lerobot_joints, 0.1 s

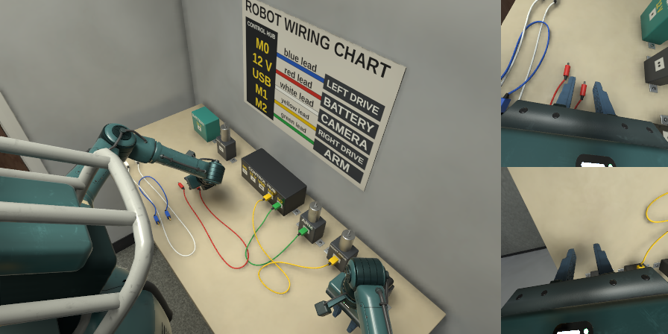R joints 66 32 -70 88 70 -96 51, 499 -158 132, -2 -1 -100, 0 100 -1, 34. L joints 81 51 -119 77 52 -80 -48, 482 520 58, 1 71 -70, 100 -2 0, 34. Torso joints 499. Base. Camera 127 -290 954, 43 57 -70, 80 -60 0
{"right_j1.pos": 65.7, "right_j2.pos": 32.4, "right_j3.pos": -70.0, "right_j4.pos": 88.3, "right_j5.pos": 70.0, "right_j6.pos": -96.3, "right_j7.pos": 51.2, "right_grip.pos": 31, "left_j1.pos": 80.6, "left_j2.pos": 51.4, "left_j3.pos": -118.6, "left_j4.pos": 76.6, "left_j5.pos": 51.7, "left_j6.pos": -79.9, "left_j7.pos": -48.2, "left_grip.pos": 31, "t1.pos": 499.5, "forward.pos": 0.0, "left.pos": 0.0, "turn_left.pos": 0.0}

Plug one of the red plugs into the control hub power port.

{"right_j1.pos": 65.7, "right_j2.pos": 32.4, "right_j3.pos": -70.0, "right_j4.pos": 88.3, "right_j5.pos": 70.0, "right_j6.pos": -96.3, "right_j7.pos": 51.2, "right_grip.pos": 31, "left_j1.pos": 80.1, "left_j2.pos": 51.0, "left_j3.pos": -118.6, "left_j4.pos": 75.9, "left_j5.pos": 51.7, "left_j6.pos": -79.5, "left_j7.pos": -48.1, "left_grip.pos": 31, "t1.pos": 499.4, "forward.pos": -0.1, "left.pos": 0.0, "turn_left.pos": 0.0}
